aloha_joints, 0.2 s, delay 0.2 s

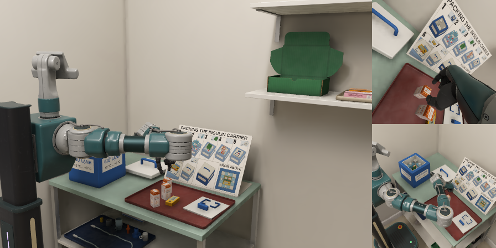R joints 91 65 -97 127 50 -80 75, 490 -220 120, -3 -11 -99, 99 -17 -1, 20, tips 14 23 124, 16 71 126, 6 44 74, -10 40 66, -21 39 60. Torso joints 624. Base. Camera -716 -1089 677, 83 52 -22, 54 -84 2
[1.588, 1.135, -1.687, 2.218, 0.866, -1.404, 1.303, 0.21, 0.014, 0.023, 0.124, 0.016, 0.071, 0.126, 0.006, 0.044, 0.074, -0.010, 0.040, 0.066, -0.021, 0.039, 0.060, 0.624, 0.000, 0.000, 0.000]

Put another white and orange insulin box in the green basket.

[1.576, 1.168, -1.689, 2.211, 0.855, -1.376, 1.277, 0.21, 0.014, 0.023, 0.124, 0.015, 0.071, 0.126, 0.006, 0.044, 0.074, -0.010, 0.040, 0.065, -0.021, 0.039, 0.060, 0.624, 0.000, 0.000, 0.000]
